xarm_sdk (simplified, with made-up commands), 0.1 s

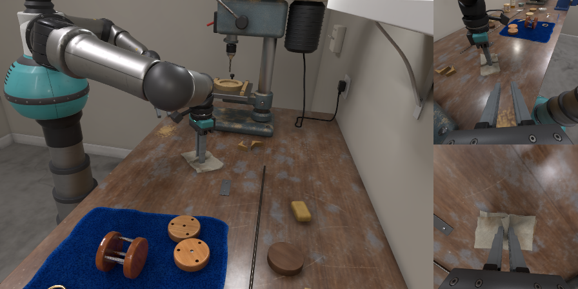R 339 -246 14, 0 0 -100, 4 100 0, 10. L 304 -61 102, -15 -77 -61, -98 18 1, 22. Camera -61 -915 466, 50 73 -46, 84 -55 4
right.set_servo_cartesian([339.1, -246.2, 13.8, 179.9, 0.1, 177.5])
right.set_gripper_position(105)
left.set_servo_cartesian([303.7, -61.0, 101.9, 178.8, -52.1, -99.3])
left.set_gripper_position(236)

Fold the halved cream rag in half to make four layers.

right.set_servo_cartesian([337.8, -247.1, 9.8, 179.9, 0.1, 177.4])
right.set_gripper_position(73)
left.set_servo_cartesian([304.2, -61.2, 101.6, 178.8, -52.0, -99.3])
